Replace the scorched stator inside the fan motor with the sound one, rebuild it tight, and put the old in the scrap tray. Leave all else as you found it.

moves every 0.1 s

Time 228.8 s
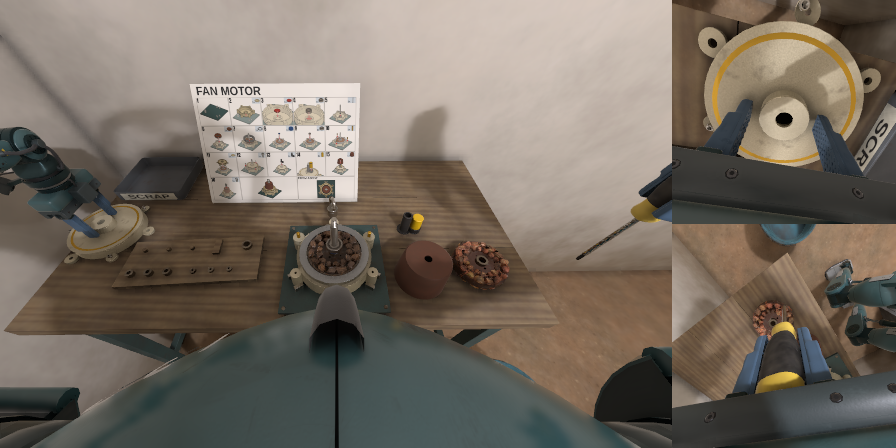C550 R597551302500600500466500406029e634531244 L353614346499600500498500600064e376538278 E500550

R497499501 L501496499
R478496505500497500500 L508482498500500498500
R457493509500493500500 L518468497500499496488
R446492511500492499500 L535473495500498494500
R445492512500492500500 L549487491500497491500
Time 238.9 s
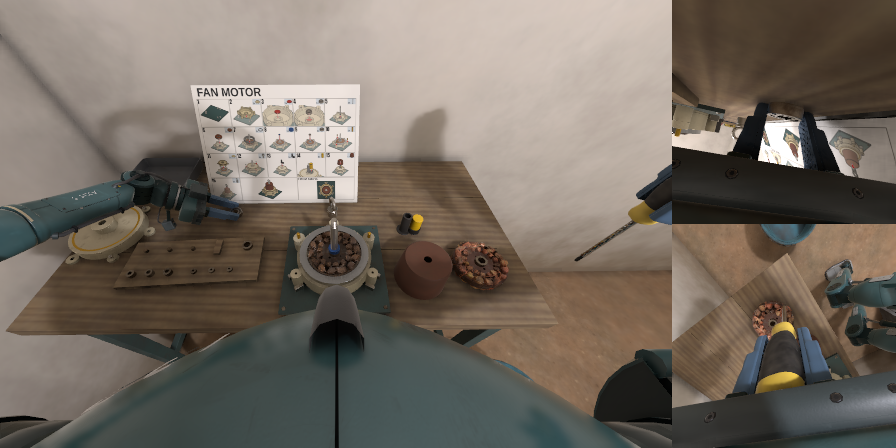C550 R597552302500600500466500406029e634532244 L431621363577560522472500596034e383557283 E500550

hold
L500502499
L500501499500500501519
hold
hold
hold
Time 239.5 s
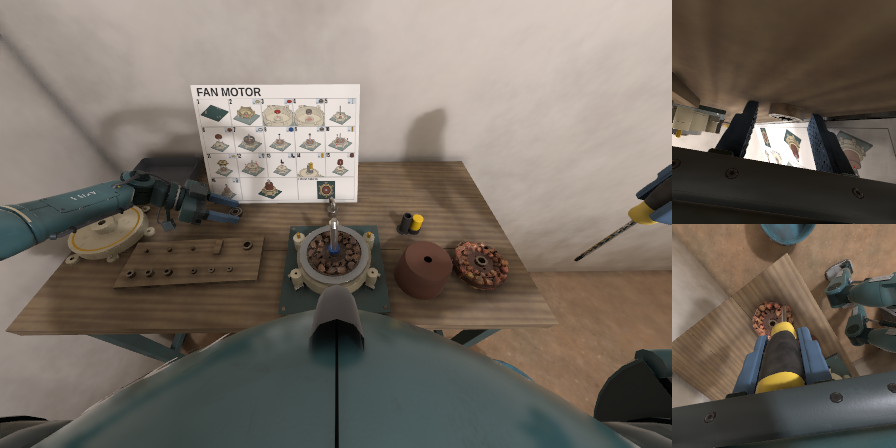C550 R597552302500600500466500406029e634532244 L431621363577560522472500596052e383557283 E500550

hold
hold
L505482494
L510467485500501500490
L518469472
L525484460500501500500
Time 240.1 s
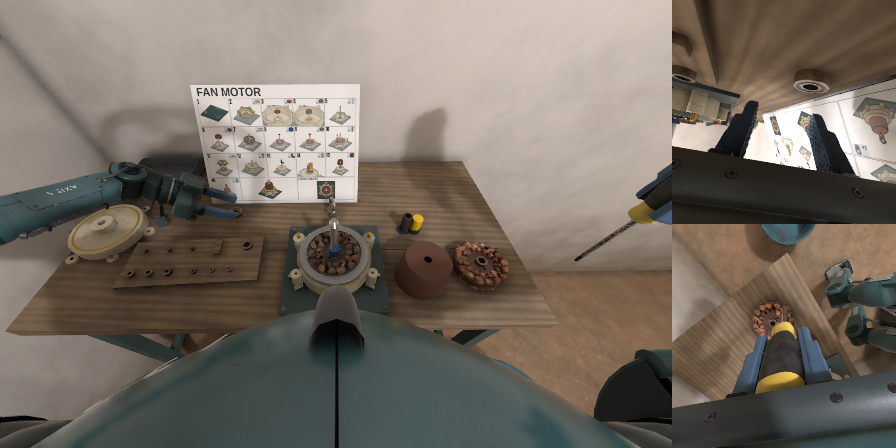C550 R597552302500600500466500406029e634532244 L435611357576561522473500596053e377551277 E500550

L528492455500502500500
L529493454
L529493454500502499500
L530492454499502499500
L532492456499502500500
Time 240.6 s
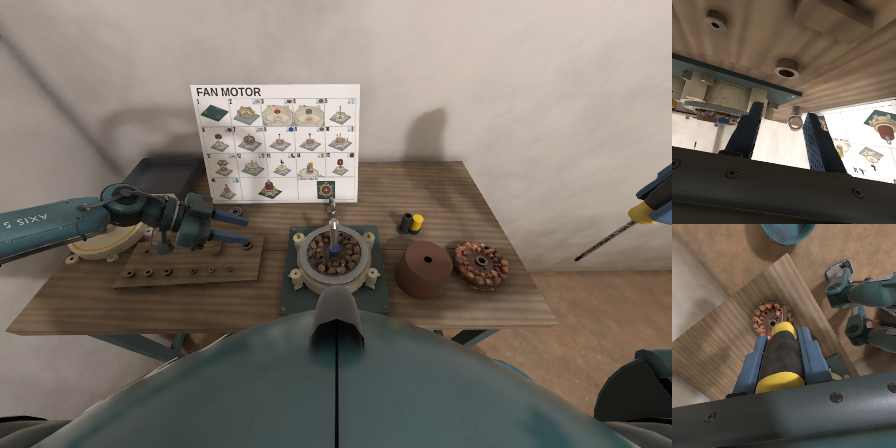C550 R597552302500600500466500406029e634532244 L448608336577560521474499597042e370546264 E500550

L535491459500503500500
L539489465e499493500
L544489471500502500500e503493512
L548487481500503500500e510494527
L551487490499504499500
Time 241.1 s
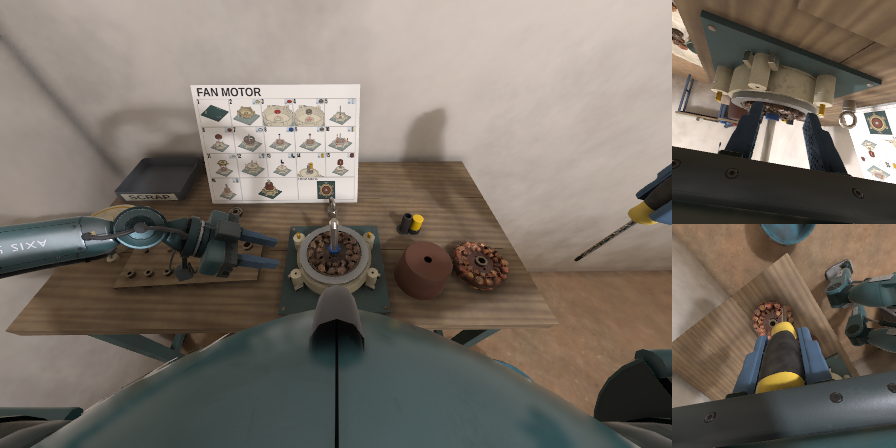C550 R597552302500600500466500406029e634532244 L471602317578560517479499598042e371543267 E500550

L551486501499504500500
L551487509499503500500
L550487516500502500500
L546487518500502499500
L528491513
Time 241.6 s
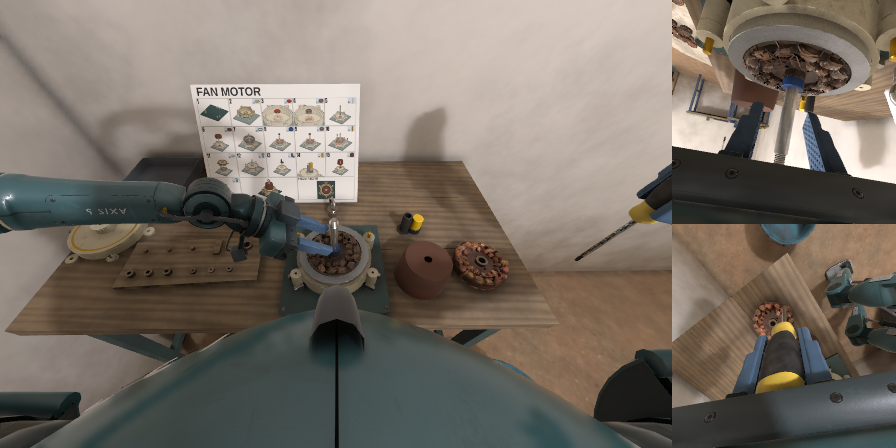C550 R597552302500600500466500406029e634532244 L497595322579560512484500599042e386540291 E500550

L510497505
hold
L499500500500500500500
hold
hold
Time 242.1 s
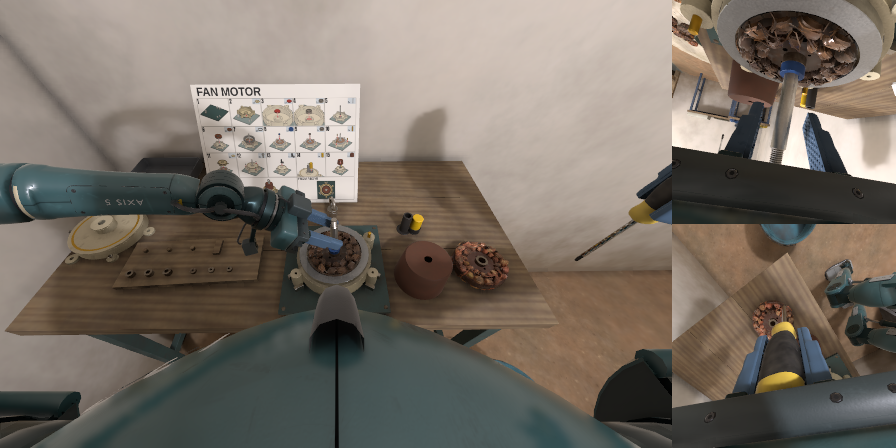C550 R597552302500600500466500406029e634532244 L500594323579560512485500599042e389540293 E500550

hold
hold
hold
L499501499
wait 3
L500508500500500500491
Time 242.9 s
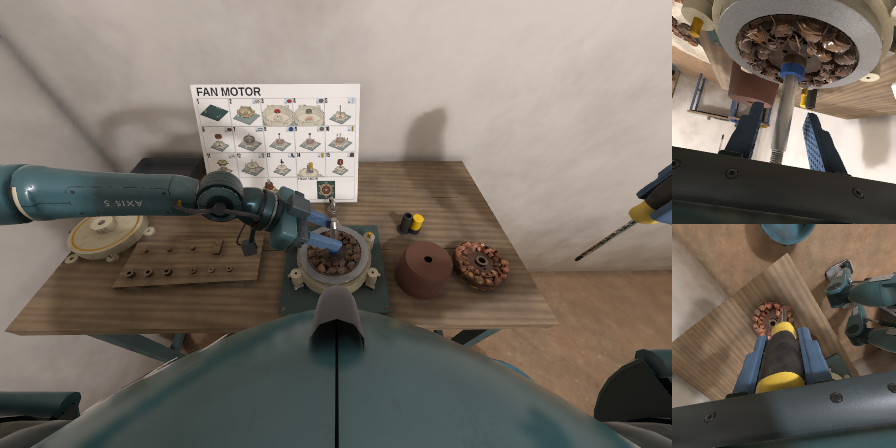C550 R597552302500600500466500406029e634532244 L500594323579560512485500599042e388540293 E500550

L500516500
L501520500
L501518500e504506503
L500514499e503504502
L499511500e502504501
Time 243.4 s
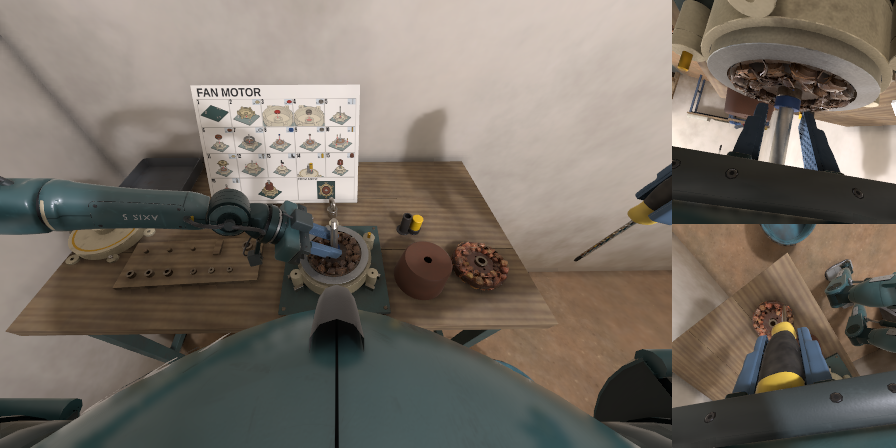C550 R597552302500600500466500406029e634532244 L500603323579560512485500599033e390544294 E500550

Le500503500
L500502500
hold
L500500500500500500467
hold
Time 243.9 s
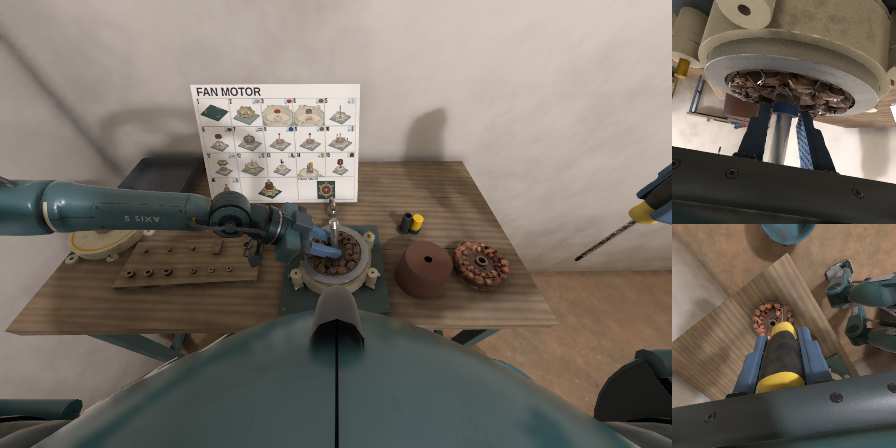C550 R597552302500600500466500406029e634532244 L500604323579560512485500599028e390545294 E500550

hold
hold
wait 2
L500483500
L500465500
L500456500
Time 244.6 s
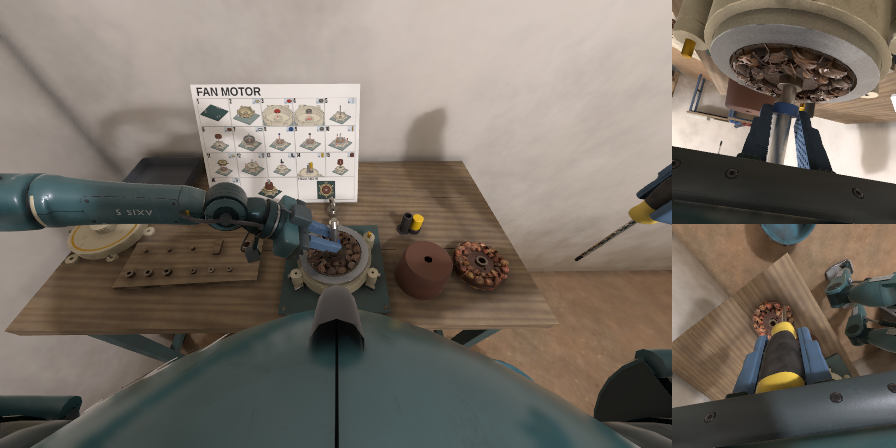C550 R597552302500600500466500406029e634532244 L500600323579560512485500599024e389542293 E500550

L500457499e495479497
L500457500e496478496
L498460502
L490477513500499500500
L482497526500498500500
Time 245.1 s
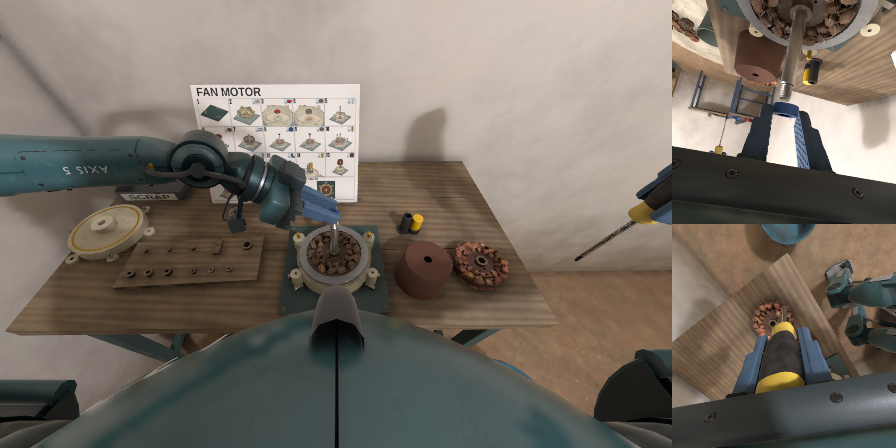C550 R597552302500600500466500406029e634532244 L498578325579560513484500599024e386533290 E500550

L476516536500497500500
L473527538500497500500
L472531539500496500500
L472532539500496500500
L472532539501496500500
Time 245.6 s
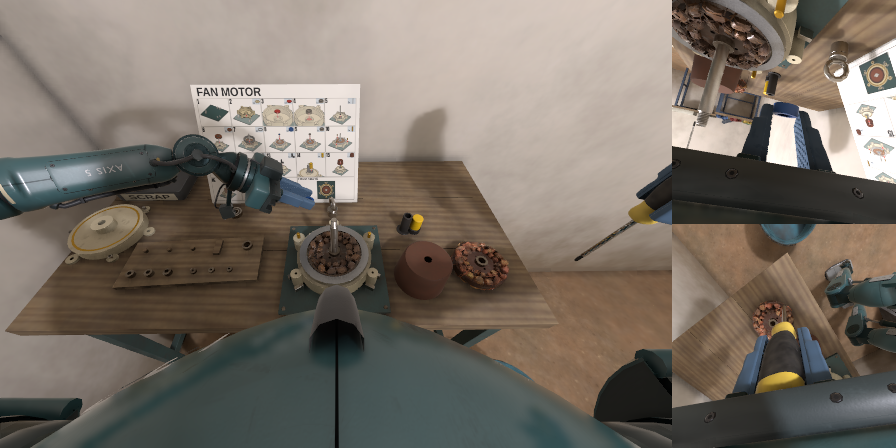C550 R597552302500600500466500406029e634532244 L484590344578560517479501598024e385544288 E500550

L472532539501497500500
L472532539500496500500
L474533537500496500500
L480539529
L487544519501498501500e514522506
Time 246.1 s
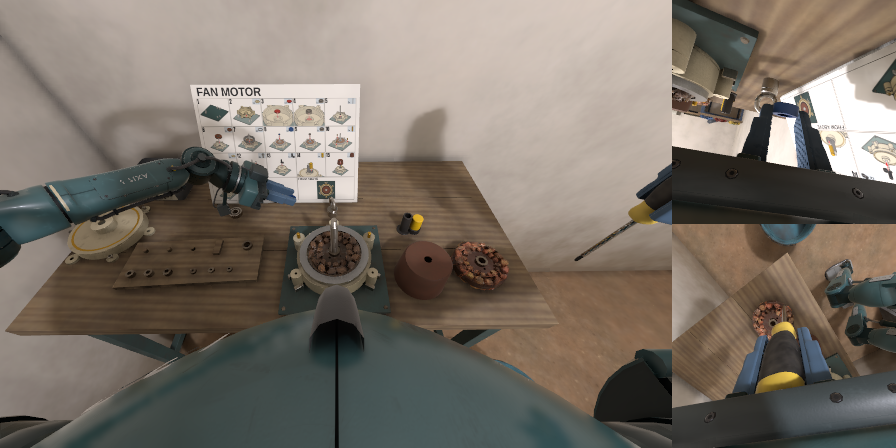C550 R597552302500600500466500406029e634532244 L471608363577560521473501596024e390556290 E500550

L493538509e511517504
L498525503500499500500e507511502
L500515500
L500510500
hold
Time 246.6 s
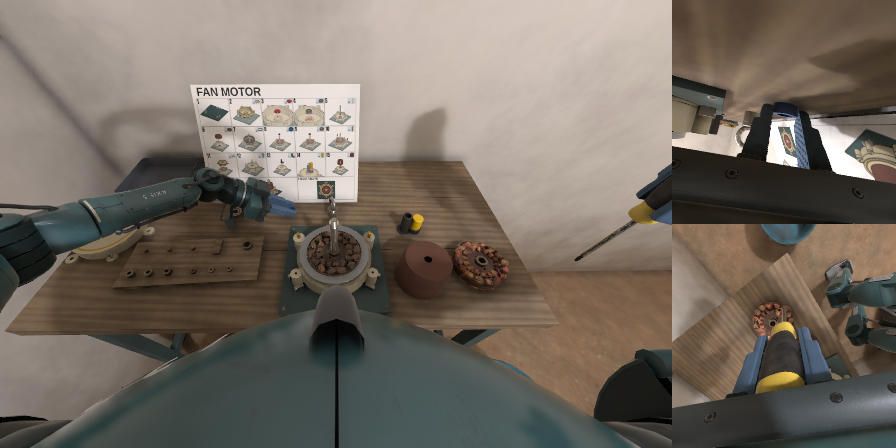C550 R597552302500600500466500406029e634532244 L469620365577560522472500596024e393562292 E500550

hold
hold
L500502499
L500501499500500501518
hold
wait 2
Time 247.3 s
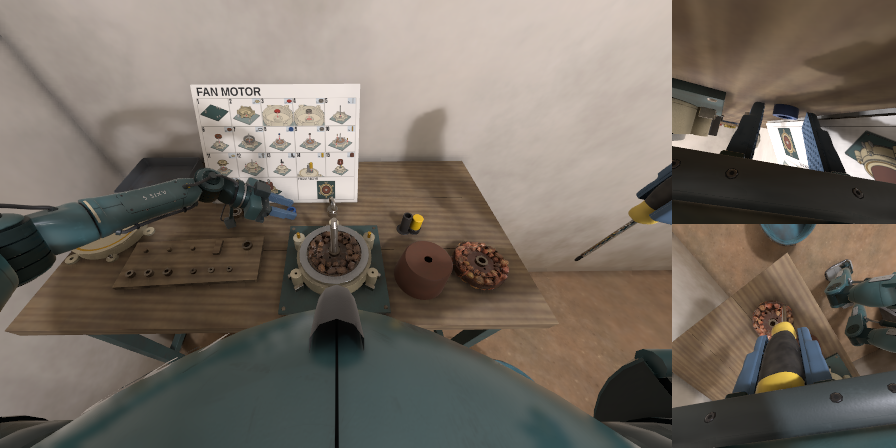C550 R597552302500600500466500406029e634532244 L469621365577560522472500596041e393562291 E500550

hold
hold
L500477500
L500454499
L501442493
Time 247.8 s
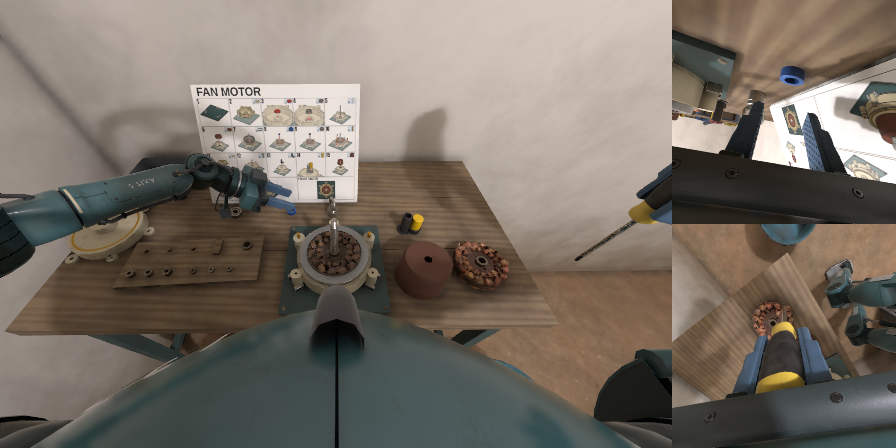C550 R597552302500600500466500406029e634532244 L469611365577560523472500596042e391557291 E500550

L504447484
L508455473500501500500
L511466461500502500500
L513479451500503499500
L515489447e484485481
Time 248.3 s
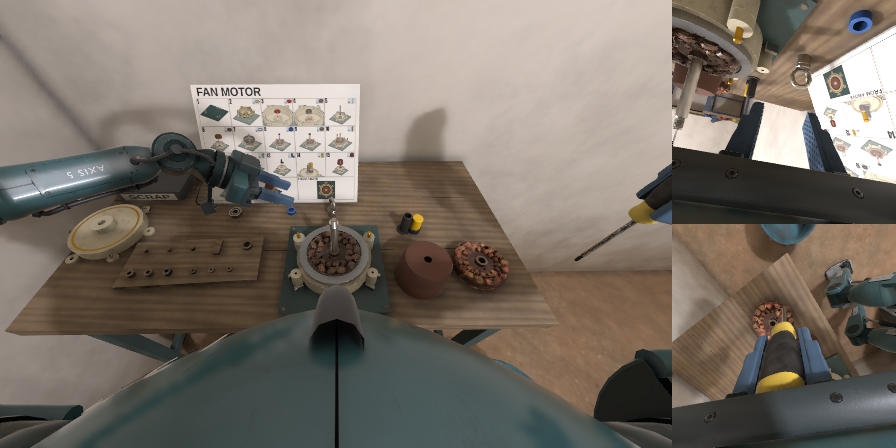C550 R597552302500600500466500406029e634532244 L474590346577560521474500597042e381545284 E500550

L516496445499502500500e487488483
L517499445499503500500e489491485
L519501445500503500500
L522500450500503500500
L531499465499504500500
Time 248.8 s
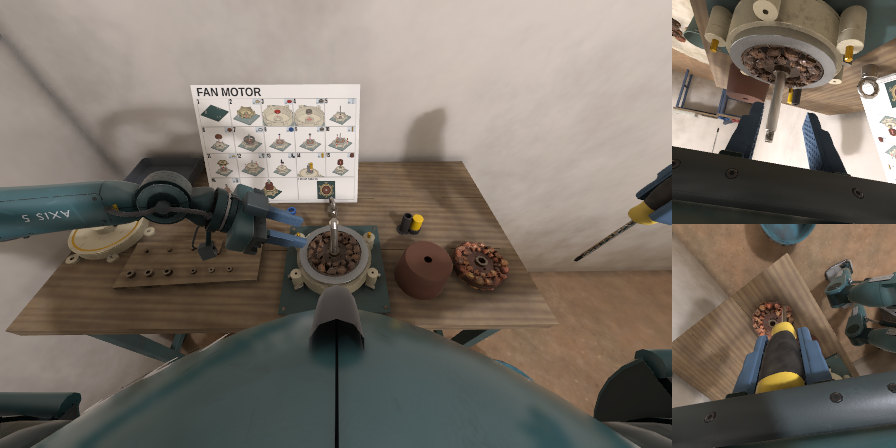C550 R597552302500600500466500406029e634532244 L485590319578560518478500598042e376540277 E500550

L539502484499505500500
L539509506500505500500
L531516520500504500500
L518512517500503500500
L506505508
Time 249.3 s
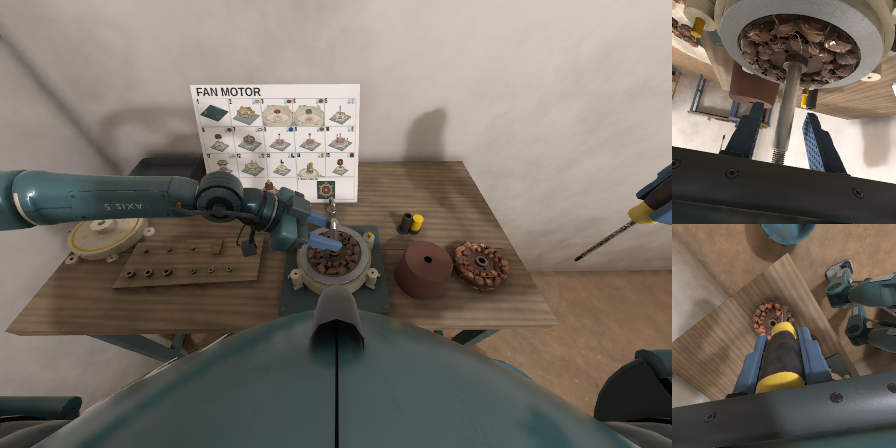C550 R597552302500600500466500406029e634532244 L500594322579561512485500599042e388543292 E500550

hold
hold
L499505501500493500488
L500509500500486500500
L501511499500483499500e498527493
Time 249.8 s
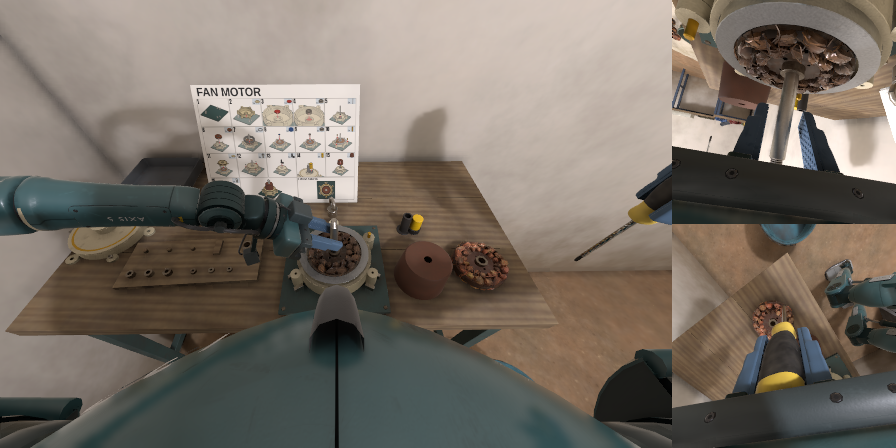C550 R597552302500600500466500406029e634532244 L500597323577561521473500596030e388543292 E500550

L501511501500483499500e499542489
L499514502500483500500e501545487
L499515503500485500500
L499514502500491500500
L500513501
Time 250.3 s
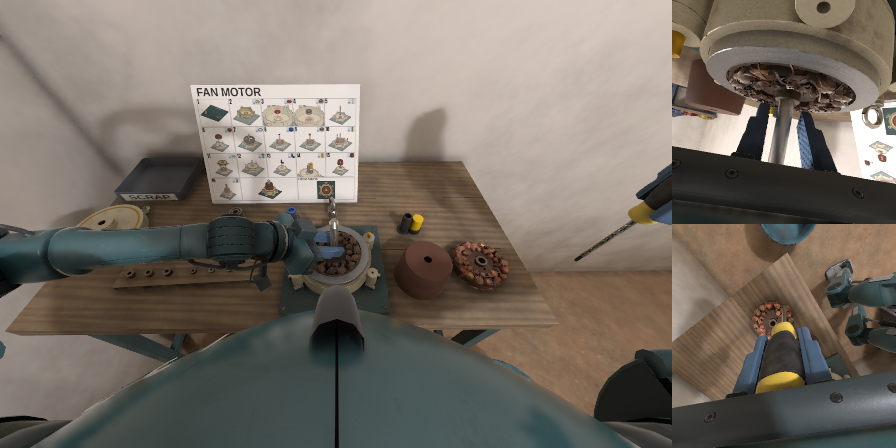C550 R597552302500600500466500406029e634532244 L500604323570560538452500588030e388562287 E500550

L500511500
L500509500500500500470
hold
hold
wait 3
L499497500
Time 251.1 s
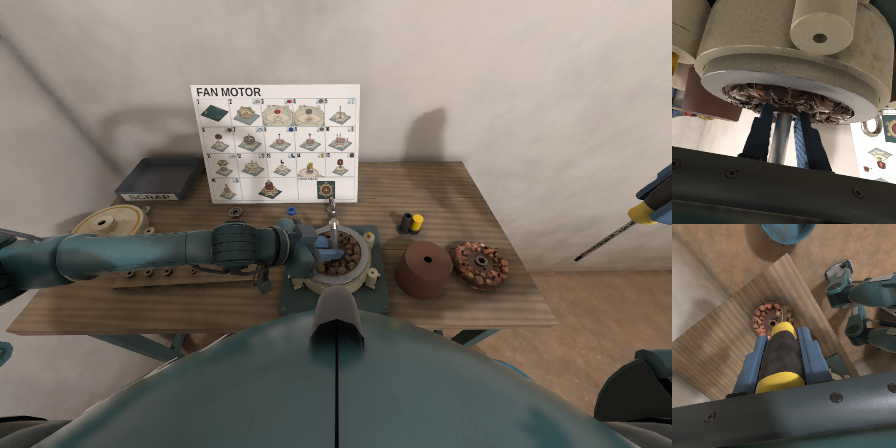C550 R597552302500600500466500406029e634532244 L500607323570560538452500588023e389564286 E500550

L499493500
L500487500
L501481500
R500499499 L501478500
L499475500
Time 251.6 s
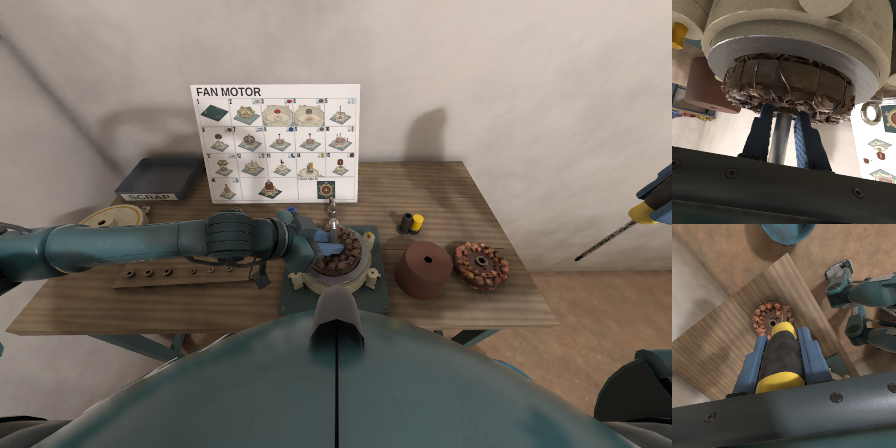C550 R597552302500600500466500406029e634532244 L500602323569561538452500588023e389561287 E500550

L500467499e496482504
L500459499e497477506
L500456499e498476506
L500455500e498477505
L500455500e500475505
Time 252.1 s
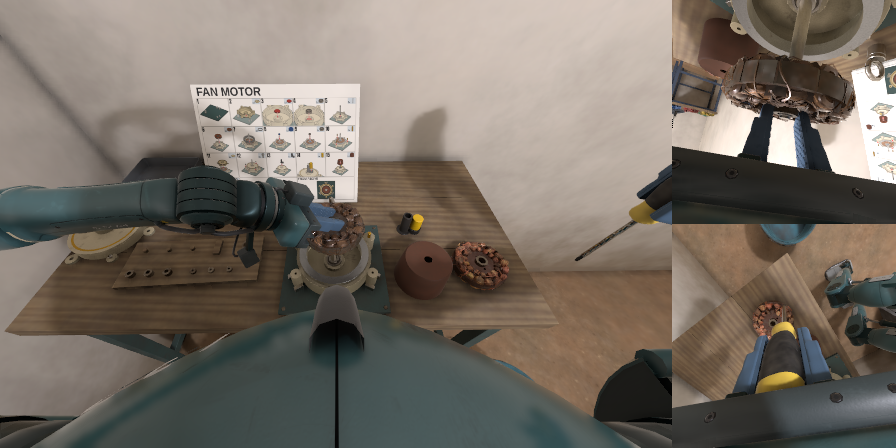C550 R597552302500600500466500406029e634532244 L499581323569561538452500588023e387550290 E500550

L500454500e499475504
L497454501e497473501
L492454504
L482458510501497499500
L472466516501493499500
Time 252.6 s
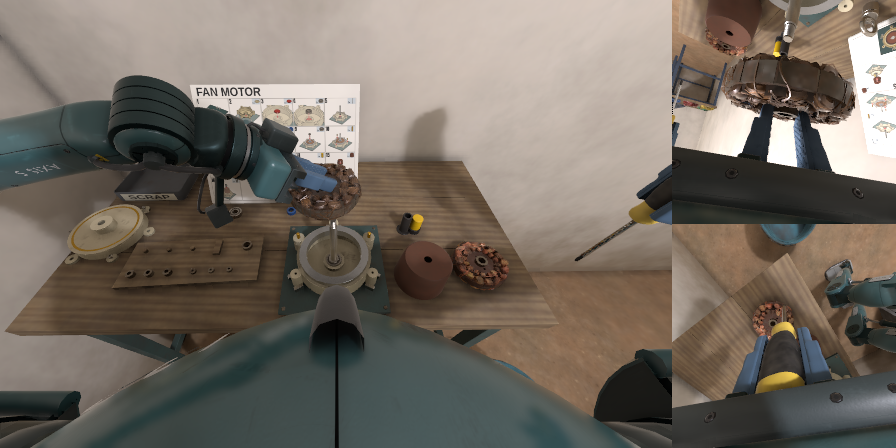C550 R597552302500600500466500406029e634532244 L496561325569561539451500587023e385537289 E500550

L464477521501491499500
L460488524501489499500
L458494525501489499500
L457497524500490500500
L457497523500490500500e486498475
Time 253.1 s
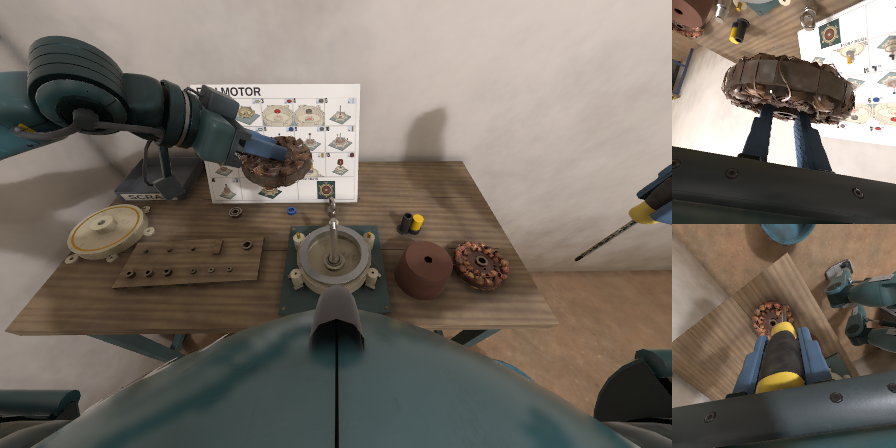C550 R597552302500600500466500406029e634532244 L473555338560561551435500576023e376536277 E500550

L457497523501490500500e487498476
L458497523501490499500e489500478
L457498523501490499500e491501480
L457497523501490500500e493501484
L457497523500490500500e494501486
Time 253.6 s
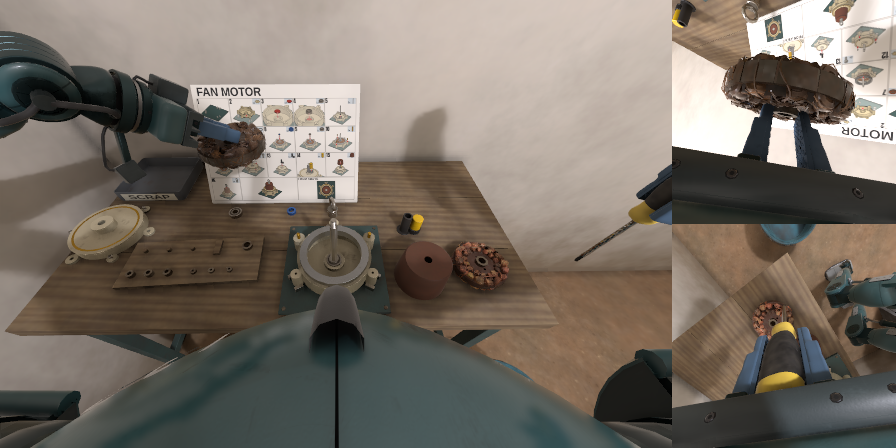C550 R597552302500600500466500406029e634532244 L451555350550561562422500563023e371536266 E500550

L458497522500490500500e496500488
L458497522501490500500e496499490
L457496522501490500500e497500492
L457497522501490499500e499500494
L458497522501490499500e500500496
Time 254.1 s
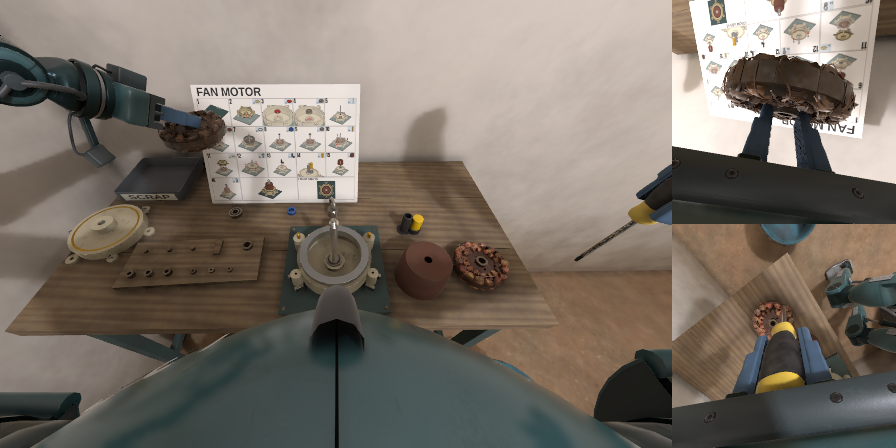C550 R597552302500600500466500406029e634532244 L429555363538561570412500548023e369537262 E500550

L458497522501490500500e500499499
L457497522500490500500e501500501
L457496522501490500500e502500503
L458496521501490500500e501500504
L458496521501490500500e502500506
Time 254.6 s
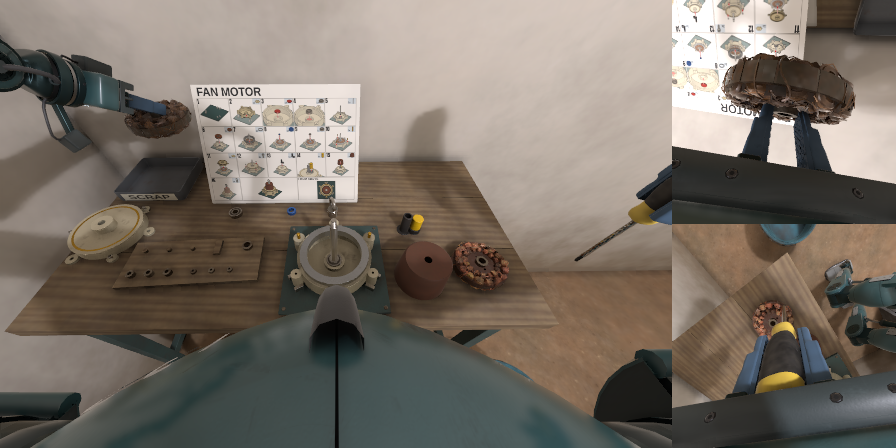C550 R597552302500600500466500406029e634532244 L408555373526561575406500533023e370537263 E500550

L458496521501490500500e503500509
L458497522501490500500e503500510
L458496522501490500500e505499513
L458496521501490500500e505499514
L458499521501489500500e506500515
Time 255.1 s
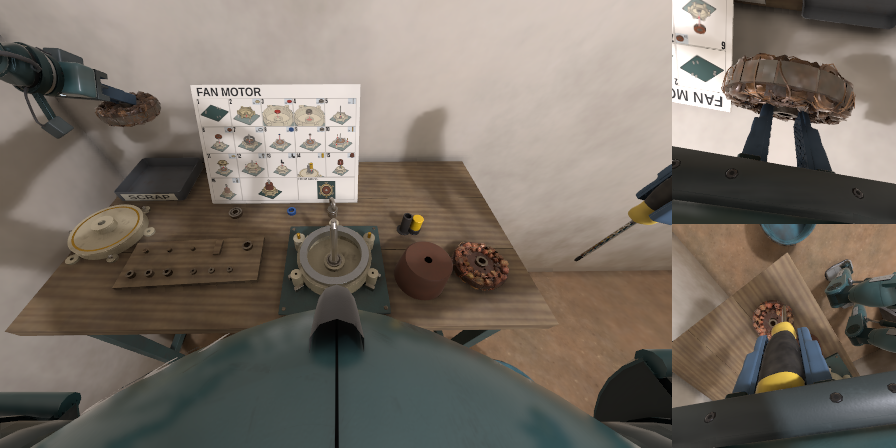C550 R597552302500600500466500406029e634532244 L383556386511561579401500514023e372537269 E500550

L459503520501489500500e507500516
L462512519501489500500e508502516
L466520517501490500500e508504515
L475530513501494500500
L484536509
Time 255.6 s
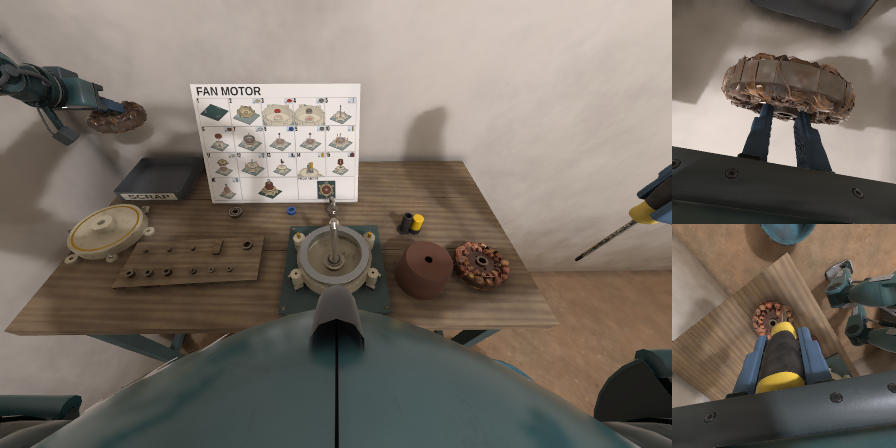C550 R597552302500600500466500406029e634532244 L365567396499561580400500498023e376539277 E500550

L492541504
L497543501
L501543499500500500500
L502543498
L502543499
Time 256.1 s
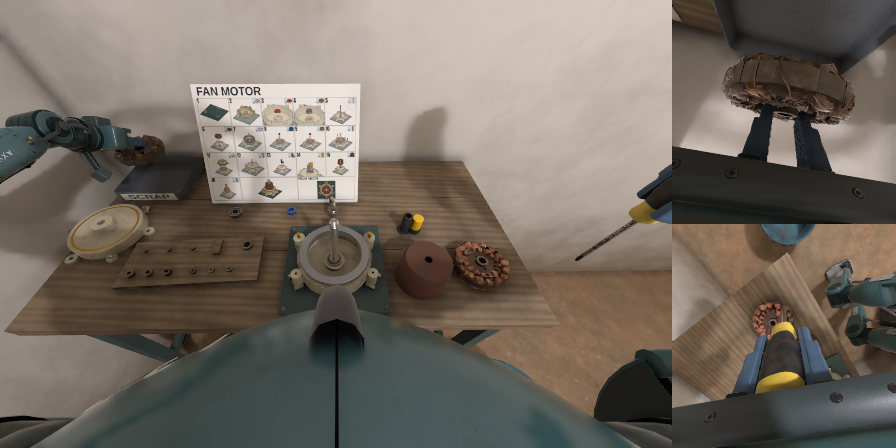C550 R597552302500600500466500406029e634532244 L364591397498561579400500498023e379547279 E500550

L501544499
L500543499
L500541498
L500529498
L500516498
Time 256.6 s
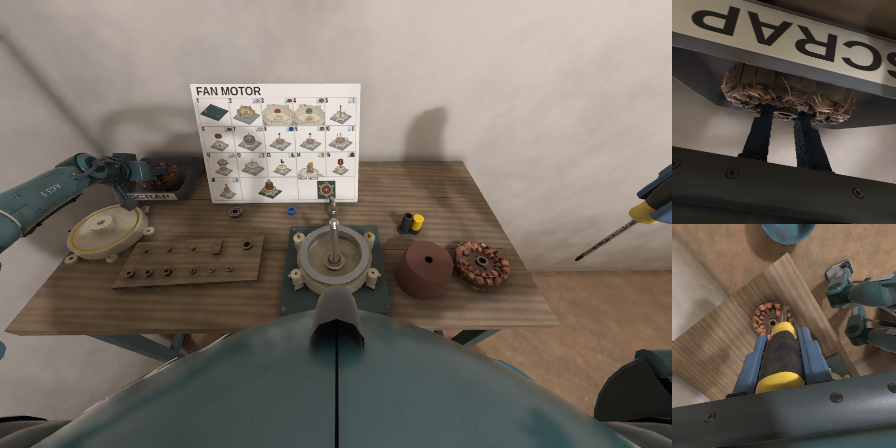C550 R597552302500600500466500406029e634532244 L364612396499561579400500498023e384558283 E500550

L500506499
L501504499
L501504499
hold
hold
L501501499
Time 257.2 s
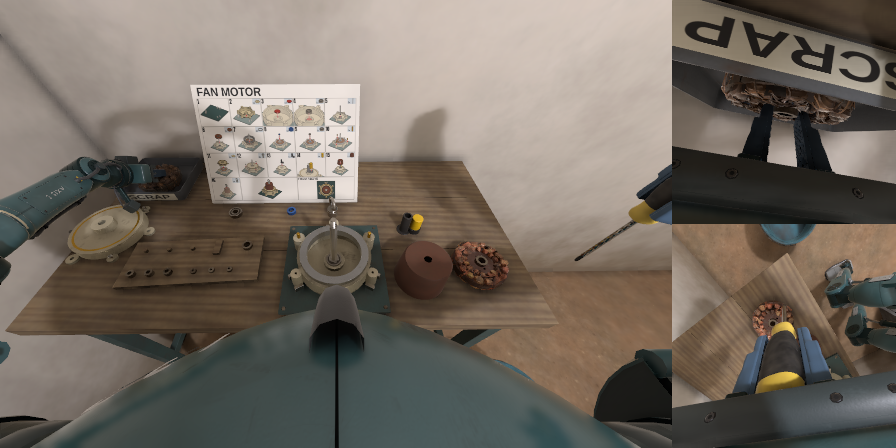C550 R597552302500600500466500406029e634532244 L363613397498560580400500498023e385560284 E500550

L501502500500500500510
L501501500500500500508
hold
hold
hold
hold
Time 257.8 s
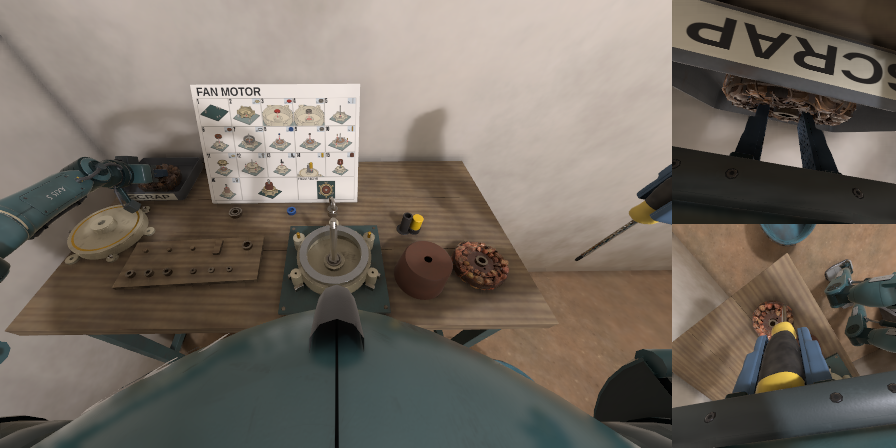C550 R597552302500600500466500406029e634532244 L364613397498560580400500498031e385560284 E500550

L500490500
L500477500
L500459500
L500449499
L501444499
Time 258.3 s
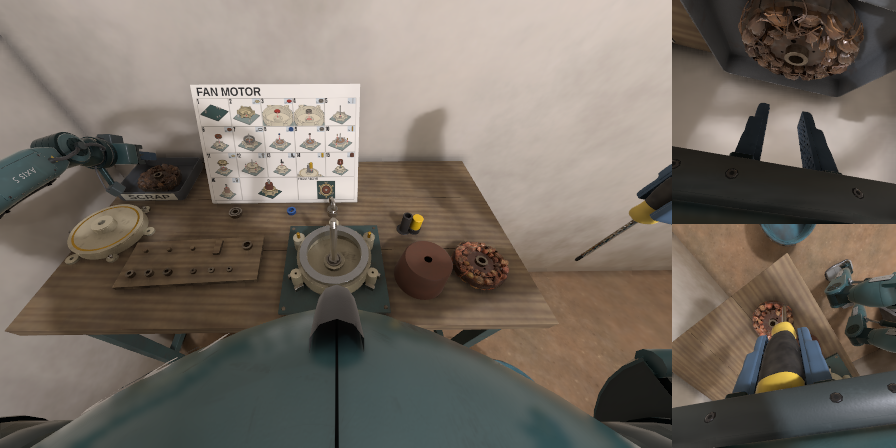C550 R597552302500600500466500406029e634532244 L364596397498560580400500498031e380552281 E500550

L503444499
L510446496
L519449492500502500500
L533460486500512500500e489482483
L545471481500522500539e490489483
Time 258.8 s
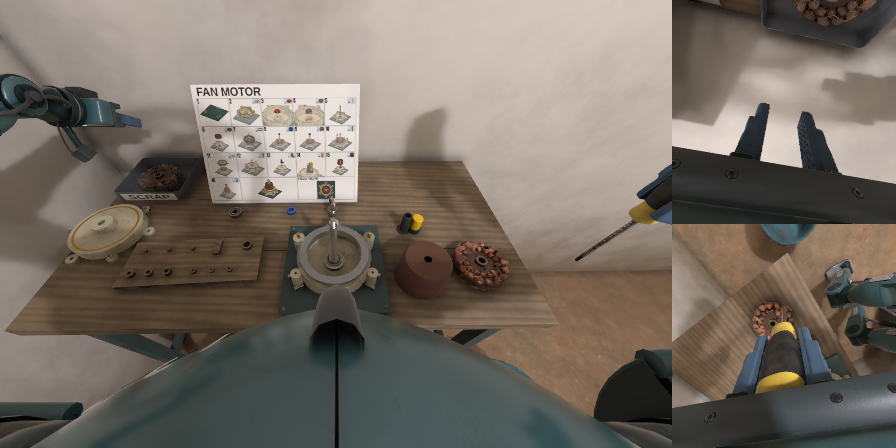C550 R597552302500600500466500406029e634532244 L374571392506560580400500508032e375541275 E500550

L553484478500526500500
L556493476500525500500
L557499475500524500500
L557500475500524499500
L557501475500523499500
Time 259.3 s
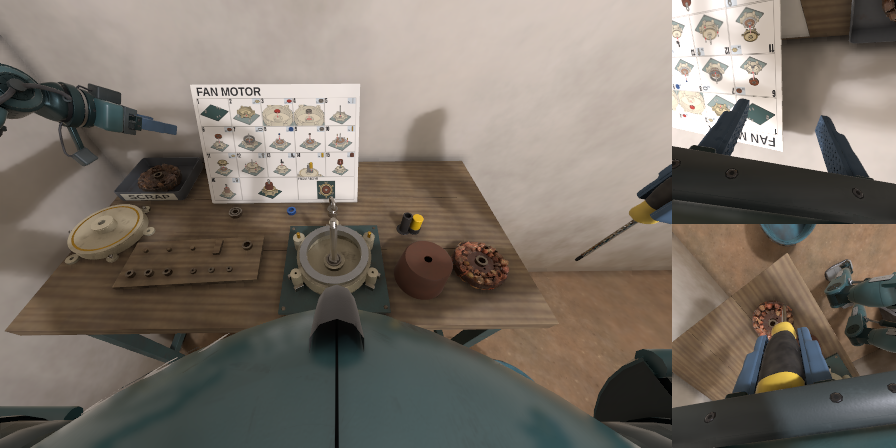C550 R597552302500600500466500406029e634532244 L400568381536560571411500546070e371541268 E500550

L556501474500523500500
L556501474500523500500
L556500474500523499500
L556501473500523499500
L555500473500522500500
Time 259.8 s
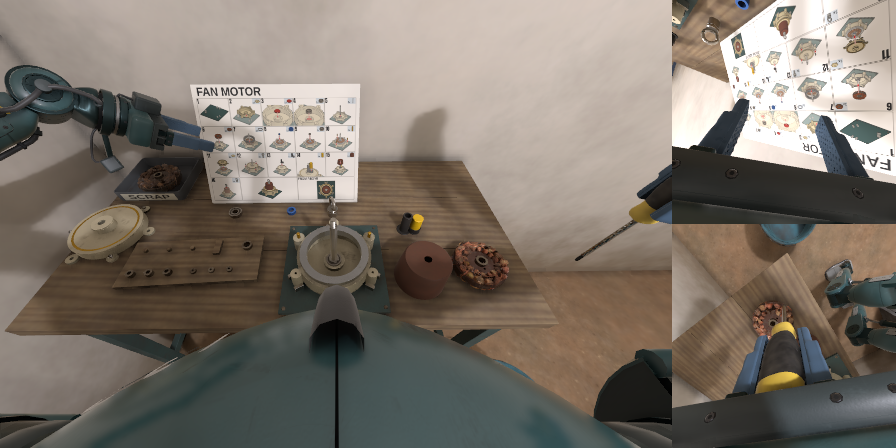C550 R597552302500600500466500406029e634532244 L432568366564560548440500580070e372543269 E500550

L554500473500522500500e507502514
L554500473500523500500e509502517
L553500473500523500500e511501520
L553500472499522500500e512504520
L552500472499522500500
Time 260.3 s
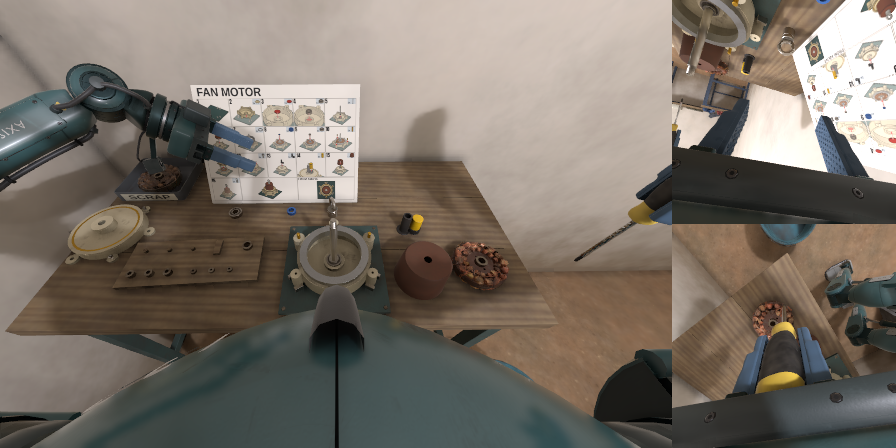C550 R597552302500600500466500406029e634532244 L460568351577560519476500597070e377544278 E500550

L552500472500522500500
L552500473500522500500
L552499472500522499500
L551499472500522499500
L550500472500522500500
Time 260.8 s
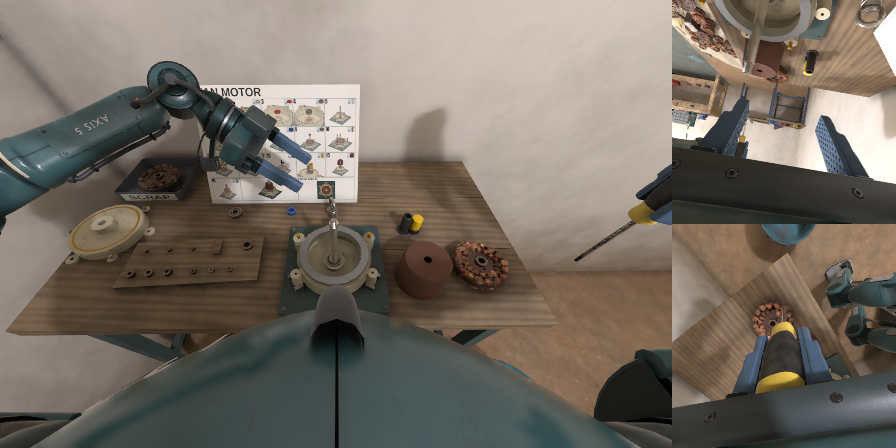C550 R597552302500600500466500406029e634532244 L488568337579560487516500599070e389548292 E500550

L550500473500522500500e536501530
L550500473500522500500
L550500473500522500500
L549500472500522500500
L549500472500522500500
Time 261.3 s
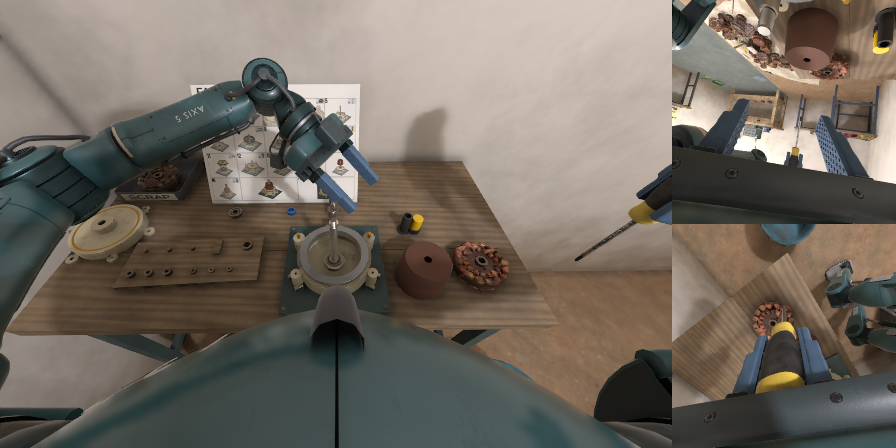C550 R597552302500600500466500406029e634532244 L514568323567560457554500584070e411549307 E500550

L548502473500522500500
L546511475500522500500
L540523477500521500500
L529537484500514500500
L517544491
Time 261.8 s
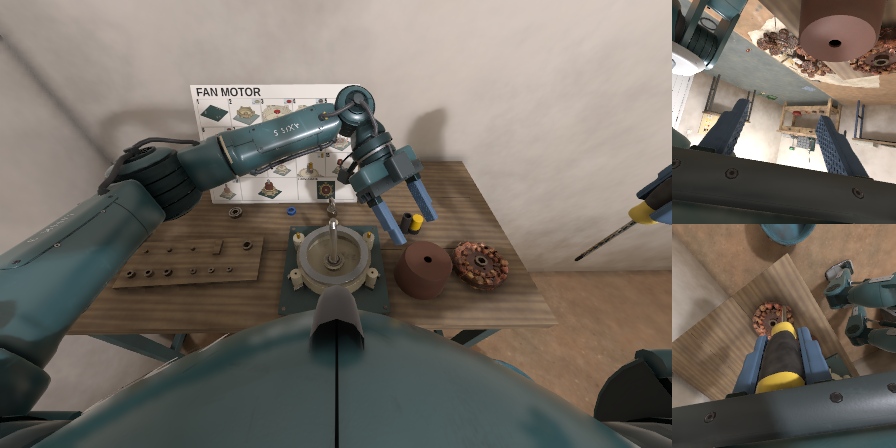C550 R597552302500600500466500406029e634532244 L534580312549560437579501562070e439553313 E500550

L507531497
L502512499
hold
hold
B501499499
B505495492
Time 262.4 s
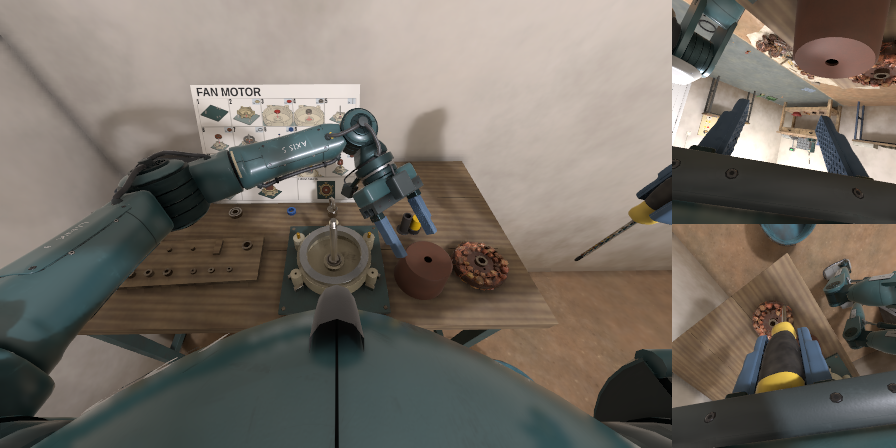C550 R597552302500600500466500406029e634532244 L535585311550560437578500562070e441557312 E500550

B513488480
B521479466
B528472456
B532468449
B533467447
